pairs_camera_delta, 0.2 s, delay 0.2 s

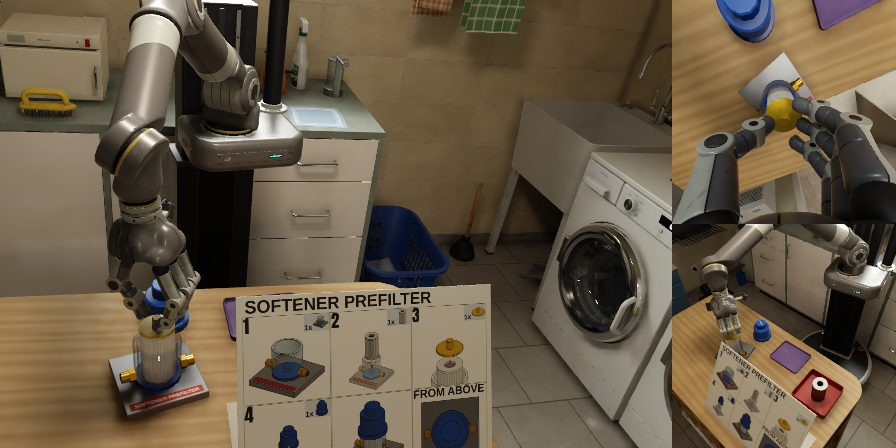R -298 140 995, -3 88 48, 98 12 -16, 28, tips 0 -24 176, 30 18 177, 0 27 179, -30 19 177. Camera 814, 13 -86 -49

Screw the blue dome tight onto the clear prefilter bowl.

position x=-2 y=-38 z=+16 rotation rx=+1.0 ry=-6.7 rz=-2.4 grip=+79 thumb thumb_x=+0 thumb_y=-44 thumb_z=+1 index index_x=+0 index_y=+46 index_z=+2 middle middle_x=+0 middle_y=+40 middle_z=-1 ring ring_x=+0 ring_y=+44 ring_z=+2
